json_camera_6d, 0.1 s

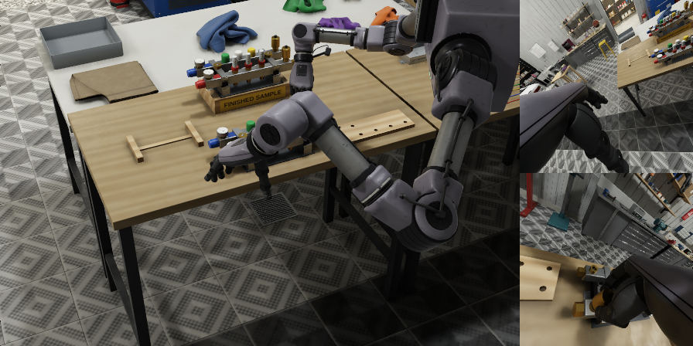R 156 -233 2286, 2 79 61, -9 61 -79, 24, tips 15 26 124, 22 65 126, 5 66 125, -12 43 55, -28 40 51. L -29 20 1406, 1 79 62, 76 40 -52, 96, tips 15 12 123, 26 -105 124, 5 -106 125, -16 -106 122, -40 -102 103. Base. Camera 1335, -1 -79 -61
{"right": {"position": [0.156, -0.233, 2.286], "rotation": [0.995, 0.044, -0.085, -0.095, 0.610, -0.787], "gripper": 0.024, "thumb": [0.015, 0.026, 0.124], "index": [0.022, 0.065, 0.126], "middle": [0.005, 0.066, 0.125], "ring": [-0.012, 0.043, 0.055], "little": [-0.028, 0.040, 0.051]}, "left": {"position": [-0.029, 0.020, 1.406], "rotation": [0.653, -0.470, 0.594, 0.757, 0.397, -0.519], "gripper": 0.096, "thumb": [0.015, 0.012, 0.123], "index": [0.026, -0.105, 0.124], "middle": [0.005, -0.106, 0.125], "ring": [-0.016, -0.106, 0.122], "little": [-0.040, -0.102, 0.103]}, "base": [0.000, 0.000, 0.000]}

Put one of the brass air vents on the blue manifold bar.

{"right": {"position": [0.155, -0.230, 2.290], "rotation": [0.995, 0.044, -0.086, -0.095, 0.611, -0.786], "gripper": 0.009, "thumb": [0.017, 0.047, 0.118], "index": [0.021, 0.052, 0.122], "middle": [0.005, 0.056, 0.122], "ring": [-0.012, 0.043, 0.056], "little": [-0.027, 0.040, 0.051]}, "left": {"position": [-0.029, 0.020, 1.406], "rotation": [0.653, -0.470, 0.594, 0.757, 0.397, -0.519], "gripper": 0.096, "thumb": [0.015, 0.012, 0.123], "index": [0.026, -0.105, 0.124], "middle": [0.005, -0.106, 0.125], "ring": [-0.016, -0.106, 0.122], "little": [-0.040, -0.102, 0.103]}, "base": [0.000, 0.000, 0.000]}
